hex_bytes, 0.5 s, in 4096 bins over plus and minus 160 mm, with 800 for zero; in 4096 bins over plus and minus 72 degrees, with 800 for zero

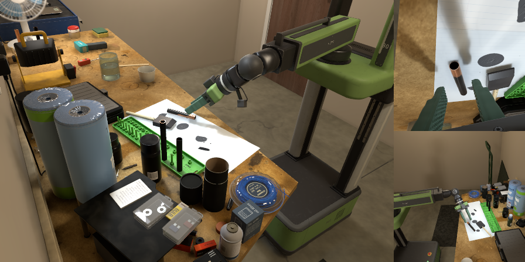R 2 524 892, -65 71 28, -40 0 -92, 40. Camera 572, 2 57 82, 100 -3 0

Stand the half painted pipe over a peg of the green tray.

84380A9068028A7800B84
